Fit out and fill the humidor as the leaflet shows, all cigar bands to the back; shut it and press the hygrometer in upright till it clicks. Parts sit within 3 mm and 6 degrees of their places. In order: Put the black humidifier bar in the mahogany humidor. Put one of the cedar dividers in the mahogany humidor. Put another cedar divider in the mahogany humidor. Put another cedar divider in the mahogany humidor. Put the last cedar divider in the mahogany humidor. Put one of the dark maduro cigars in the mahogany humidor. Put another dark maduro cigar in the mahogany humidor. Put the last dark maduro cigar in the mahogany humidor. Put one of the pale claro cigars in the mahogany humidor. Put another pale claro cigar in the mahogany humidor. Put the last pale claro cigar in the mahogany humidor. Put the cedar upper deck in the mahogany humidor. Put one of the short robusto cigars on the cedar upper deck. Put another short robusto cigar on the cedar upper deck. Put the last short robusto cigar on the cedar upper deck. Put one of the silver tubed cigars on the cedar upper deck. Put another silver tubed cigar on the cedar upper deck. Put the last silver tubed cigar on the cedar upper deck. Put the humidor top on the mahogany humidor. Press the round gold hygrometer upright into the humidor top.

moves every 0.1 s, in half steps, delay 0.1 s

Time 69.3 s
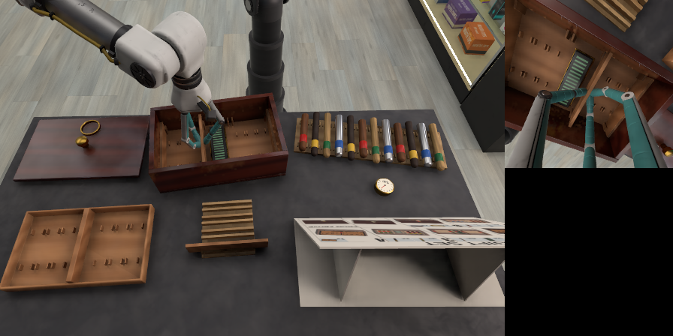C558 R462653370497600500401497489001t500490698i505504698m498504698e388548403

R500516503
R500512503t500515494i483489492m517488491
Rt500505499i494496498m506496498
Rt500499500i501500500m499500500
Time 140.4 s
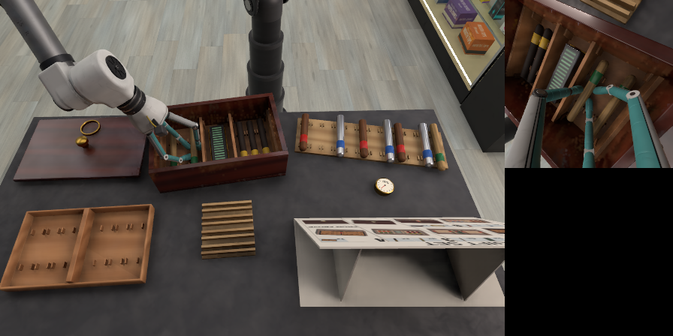C558 R454661369540591506410541487022t500480699i513509699m486509699e380541421

Rt500498500i503501500m497501500
Rt500497500i504502500m496502500
Ri505502501m496502501
R500498503t500498500m497501501
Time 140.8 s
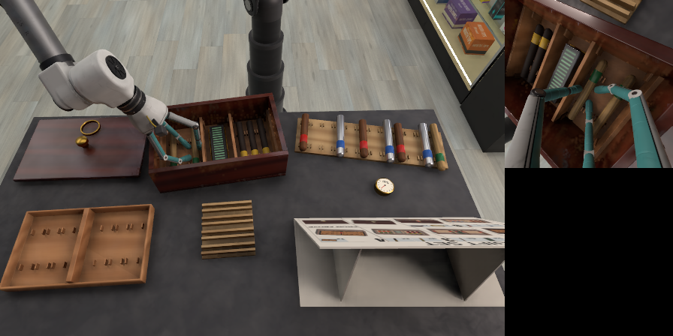C558 R454661369540591506410541487030t500478699i517511699m482511699e380541421

hold
Ri502501500m498501500
R502498501
R502496501t500498500i502501500
R502490501e497506505
R502482501
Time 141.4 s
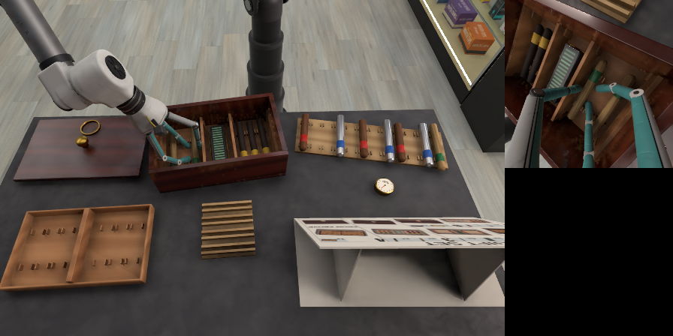C558 R454661369540591506410541487034t500477699i520512699m480512699e380541421

R503476502
R502474504
R502476504i499500500
R503482502
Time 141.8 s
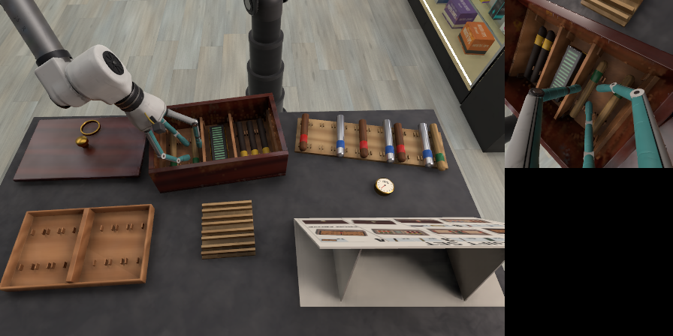C558 R454658368540591505409541487035t500476699i521512699m480512699e379540422

Rt500501500i500499500
R502494501i501500500
hold
hold
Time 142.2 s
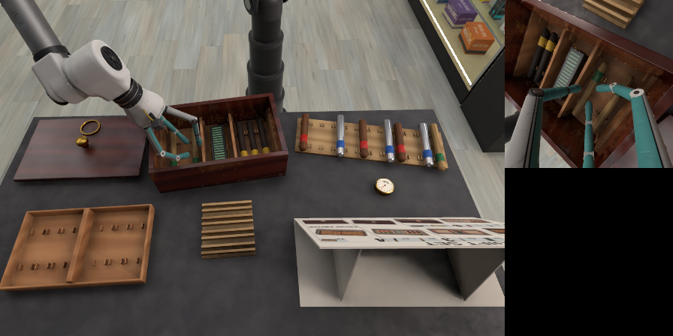C558 R454656369540591506410541487035t500476699i520512699m480512699e379540423

hold
R502480504
R503456502
R503422502500502503500
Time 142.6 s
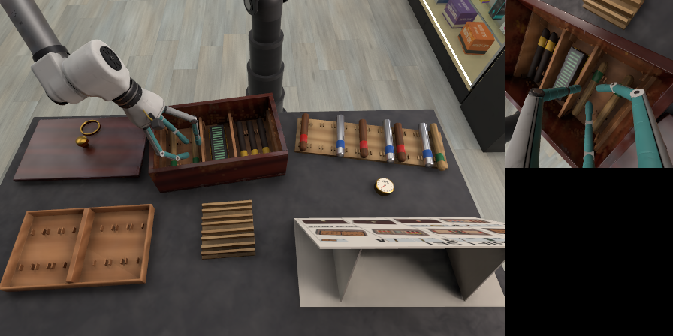C558 R454655368540591506410541487035t500476699i521512699m480512699e378539424

R506396502500504507500m500499500
R525384503499506509500
R550388505499508512500
R584420505500508510500e507508473
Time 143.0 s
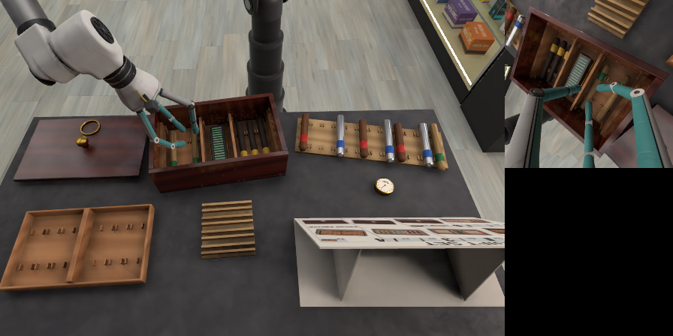C558 R456639368537593504408537490035t500476699i521512699m479511699e378534429

R613454506500508510500
R633486502500506510500t500504499i495497499m505498499
R637502503500506510500t500501500i499499500m500500501
R640510502500506507500t500503499i496497499m504498499
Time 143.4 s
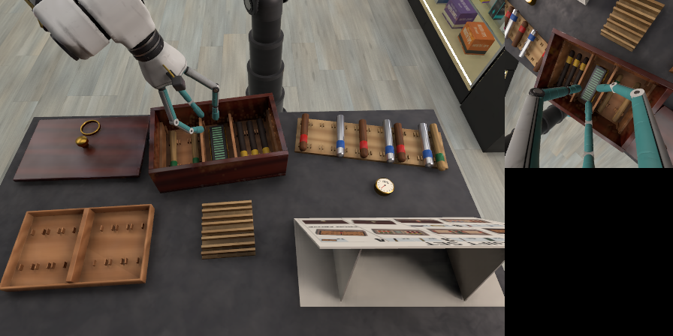C558 R470631369532595502406532493033t500477699i520512699m480511699e380538420

R639512504500506507500t500498501i502501501m498501501
R640512505500506507500
R640510505499506509500t500499501
R639510504499506509500
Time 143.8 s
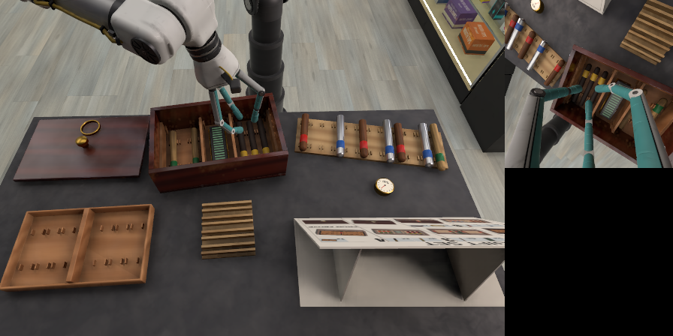C558 R493633369528596502404528496032t500477699i519511699m481511699e391552399

R637510506499506509500
R637512506499506509500
R639512507499506509500e637558415
R637512506499506509500
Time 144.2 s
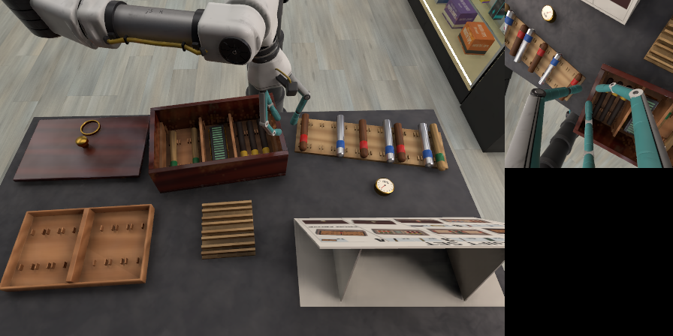C558 R519636369522597501403522500032t500478700i520511700m480511700e418570377

R637510506497506508500i499500500
R637510506497508508500
R637510506500506507500
R637512506500506507500
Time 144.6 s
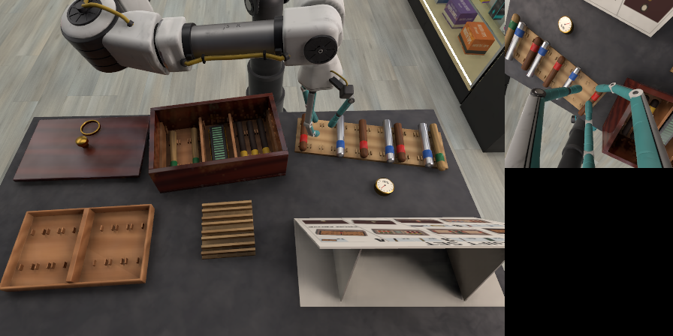C558 R539638369518598500402518503032t500478700i519511700m480511700e438575368

R636512504500506507500
R636512507499506509500
R636510504499506509500
R637512506500506507500
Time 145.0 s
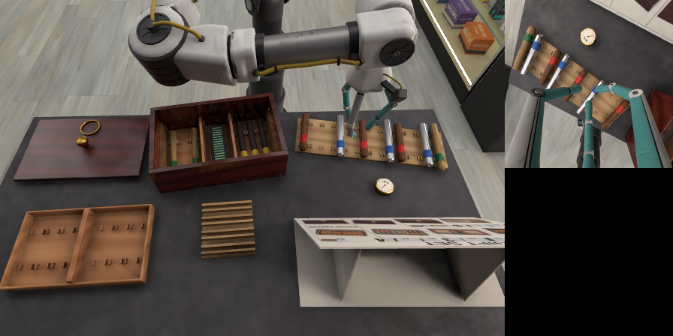C558 R561641370513599500401513507032t500478700i519511700m480511700e464579364

R636512504498506506500m501500500
R637512506498506506500
R637510506498506506500
R637512506500506507500
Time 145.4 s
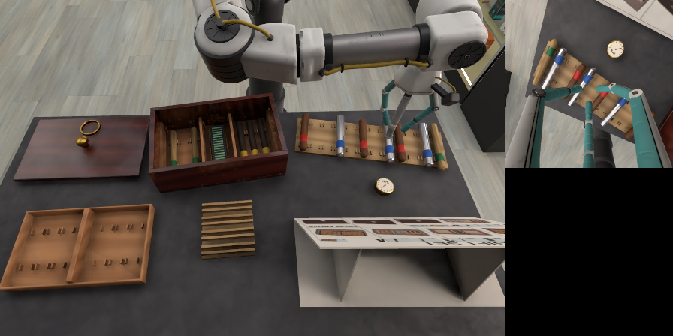C558 R584643370508600500401508510032t500478700i519511700m481511700e490579367

R636514504500508507500
R631524504498508506500
R619534505498506506500
R581544503497504505500
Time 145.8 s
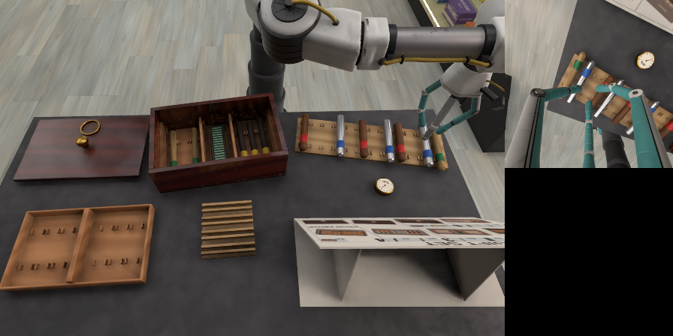C558 R609647370502600501401502515031t500478700i519511700m481511700e521575379

R542544503
R512532501497502500500
R499516502
hold
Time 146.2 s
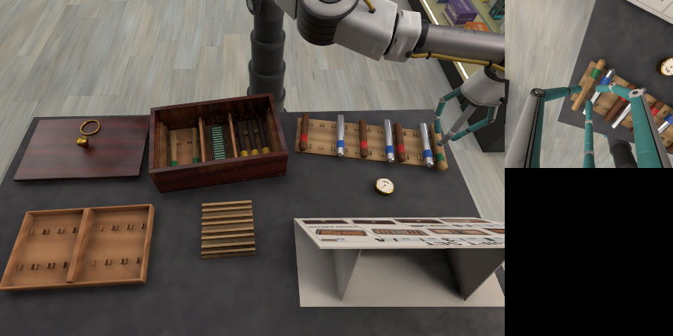C558 R617653371500600500401499516031t500478700i519511700m481511700e528575385

hold
R500498503
hold
R500502503
R499506504
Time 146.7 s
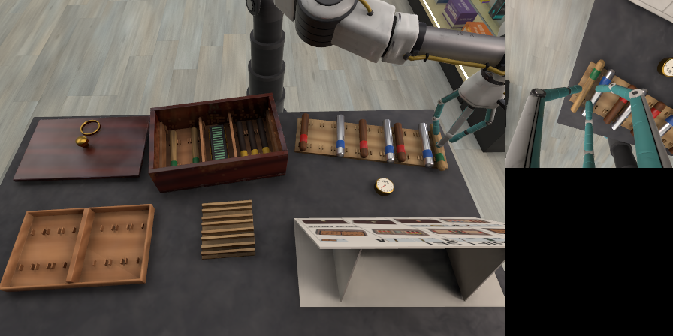C558 R617654370500600500401500516031t500478700i519511700m481511700e528575385

R499516504
R499526504
R499534504
R499538504
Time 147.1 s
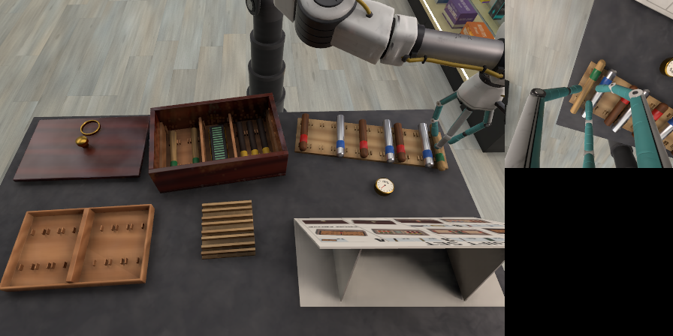C558 R616657370500600500401500516031t500478700i519511700m481511700e528577386

R499532504
R500522503
R500512503
hold
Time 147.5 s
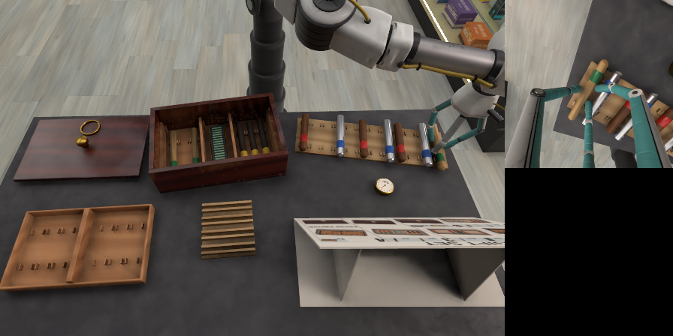C558 R617662371500600500401500516031t500478700i519510699m481511700e529579387

hold
hold
Rt500505500i496498500m504498500
hold
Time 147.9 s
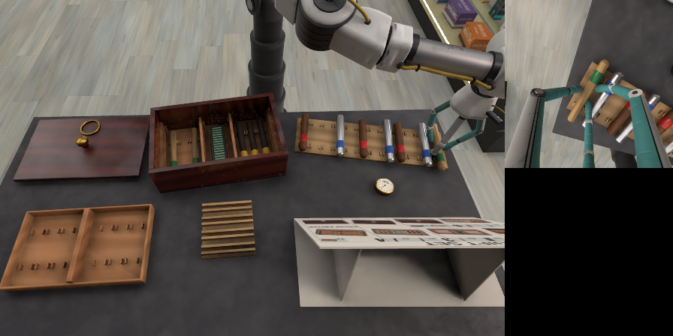C558 R617663371500600500401500516031t500478700i519510699m481511700e529579387

Rt500501500i498499500m502499500
Rt500503498i496497498m505497498
hold
Rt500505499i495497499m505497499
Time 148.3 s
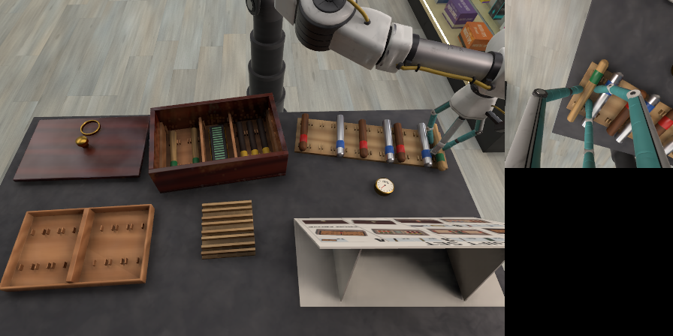C558 R617663371500600500401500516022t500481699i515509699m486509699e529579387

Rm502497500
Ri498498500
Rm501497499
Ri500497499
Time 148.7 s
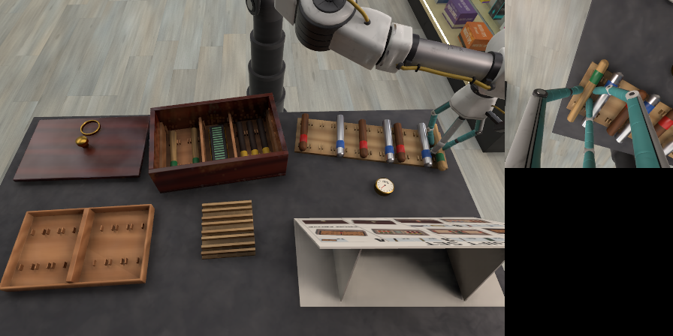C558 R617663371500600500401500516020t500481699i512508699m488509699e529579387

hold
hold
hold
Rm500496500
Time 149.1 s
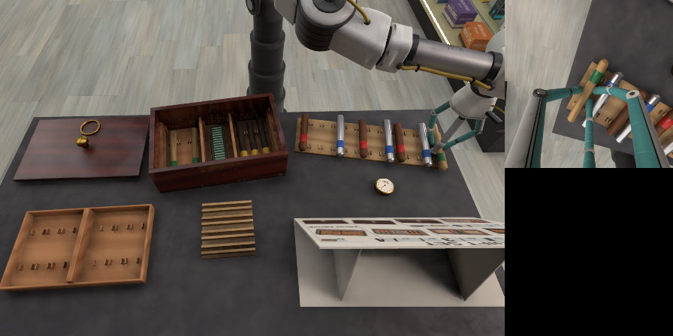C558 R617663371500600500401500516020t500481699i513508698m488508699e529579387

R497498505
hold
hold
hold
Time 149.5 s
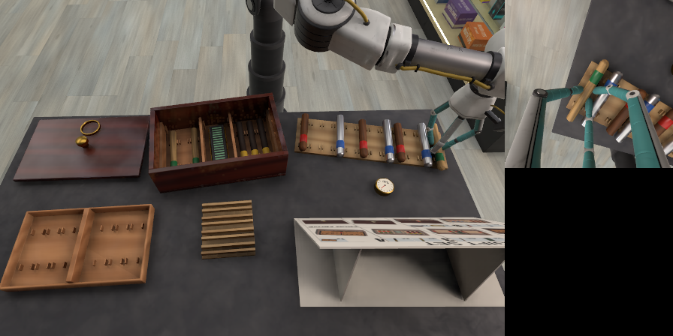C558 R616663371500600500401500516020t500481699i513508698m487508699e528580386

Ri501497500m500497499
hold
hold
R500478503
R500454503
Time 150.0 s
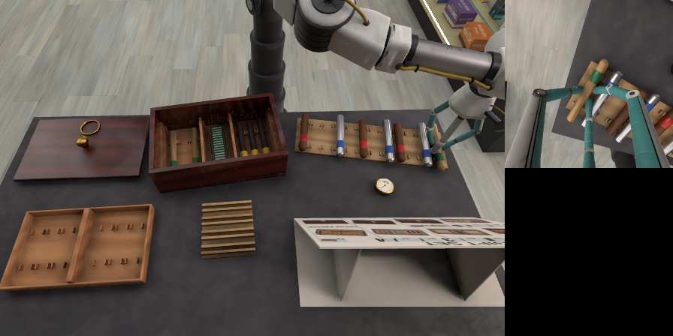C558 R616663371500600500401500516020t500481699i513508699m487508699e528580386

R500416503500498500500
R493390503500496500500
R467384502500492500500
R433398502500492500500
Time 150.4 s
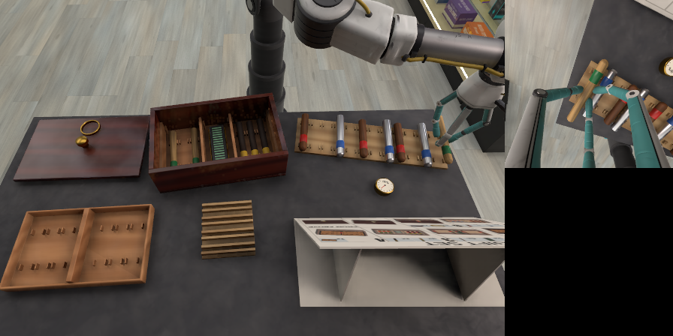C558 R616652371500600500401500516020t500481699i513508699m487508699e527575384

R395430500500492500500
R372458501500492500500
R359482499502492501500e367522442
R355494502502494501500
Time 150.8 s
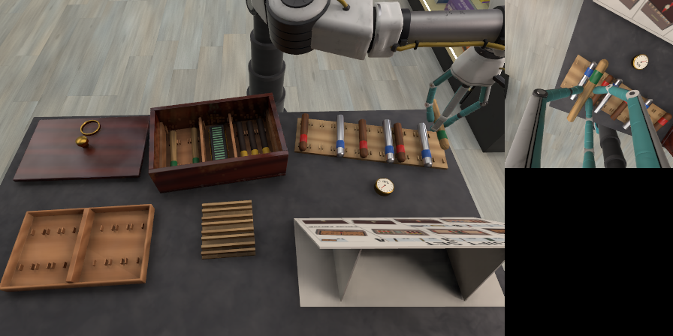C558 R602639370501600499401501511020t500481699i513508699m487508699e512571373

R355496502502494501500
R357498503502494501500
R358496501502492501500
R358498501
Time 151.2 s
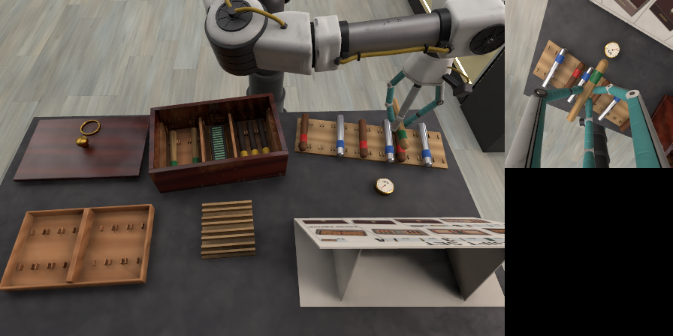C558 R578638370502600499400502507020t500481699i513508699m487508699e488575365

R358496501500492503500
R358496501500492503500
R358496501500492503500
R360496502502494501500
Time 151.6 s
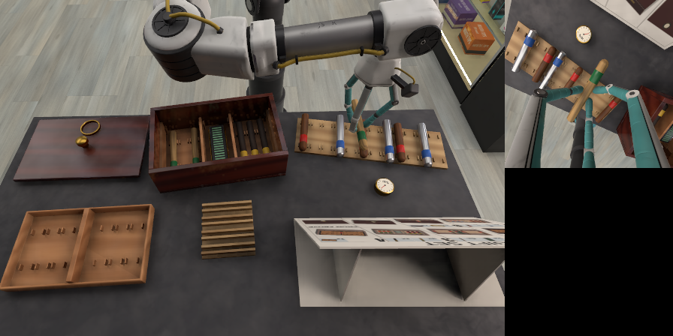C558 R551638369502600499400502502020t500481699i513508699m487508699e459575364

R360494502502494501500
R358496501502494501500
R358494501502494501500
R358496501502492501500
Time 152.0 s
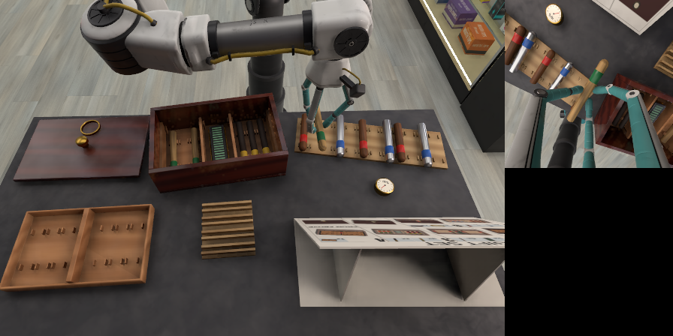C558 R530637369502600500400502499020t500481699i513508699m487508699e440573367

R360494502
R360494502502492501500
R358496501500494503500
R358494501499492502500
